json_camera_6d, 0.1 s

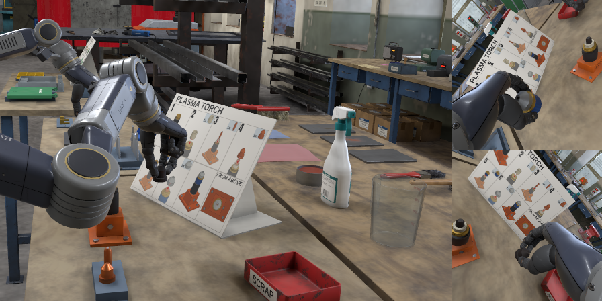R -136 38 1216, -2 96 29, 56 -23 80, 14, tips 15 32 125, 24 61 125, 6 62 125, -10 41 57, -22 42 51. L -342 -79 1504, -4 97 25, -100 -5 6, 35, tips 16 -21 124, 23 -71 126, 6 -70 125, -11 -43 56, -22 -42 51. Base. Camera 527, 4 -97 -25
{"right": {"position": [-0.136, 0.038, 1.216], "rotation": [-0.831, -0.175, 0.528, 0.556, -0.227, 0.800], "gripper": 0.014, "thumb": [0.015, 0.032, 0.125], "index": [0.024, 0.061, 0.125], "middle": [0.006, 0.062, 0.125], "ring": [-0.010, 0.041, 0.057], "little": [-0.022, 0.042, 0.051]}, "left": {"position": [-0.342, -0.079, 1.504], "rotation": [-0.073, 0.246, -0.966, -0.997, -0.054, 0.061], "gripper": 0.035, "thumb": [0.016, -0.021, 0.124], "index": [0.023, -0.071, 0.126], "middle": [0.006, -0.070, 0.125], "ring": [-0.011, -0.043, 0.056], "little": [-0.022, -0.042, 0.051]}, "base": [0.000, 0.000, 0.000]}

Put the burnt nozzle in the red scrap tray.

{"right": {"position": [-0.094, 0.057, 1.191], "rotation": [-0.780, -0.187, 0.598, 0.626, -0.209, 0.751], "gripper": 0.000, "thumb": [0.016, 0.044, 0.121], "index": [0.023, 0.057, 0.124], "middle": [0.006, 0.056, 0.122], "ring": [-0.010, 0.041, 0.057], "little": [-0.021, 0.041, 0.052]}, "left": {"position": [-0.342, -0.079, 1.504], "rotation": [-0.073, 0.246, -0.967, -0.997, -0.054, 0.061], "gripper": 0.020, "thumb": [0.019, -0.060, 0.109], "index": [0.021, -0.048, 0.118], "middle": [0.006, -0.050, 0.117], "ring": [-0.011, -0.043, 0.055], "little": [-0.022, -0.042, 0.051]}, "base": [0.000, 0.000, 0.000]}
